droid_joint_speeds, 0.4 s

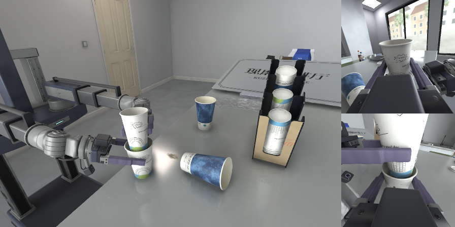R joints 0 94 94 66 -35 -70, 832 -41 77, 81 53 -23, 55 -84 0, 71. L joints -2 113 128 97 -54 -94, 826 -43 154, 56 -82 9, -83 -56 0, 62. Torso joints 543. Camera 1139 -373 406, -47 78 -42, 87 50 -5

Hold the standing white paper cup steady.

[0.00, 0.000, 0.000, 0.00, 0.00, 0.00, 0.11, -0.01, 0.003, 0.003, -0.28, 0.01, 0.17, 0.22, 0.000]
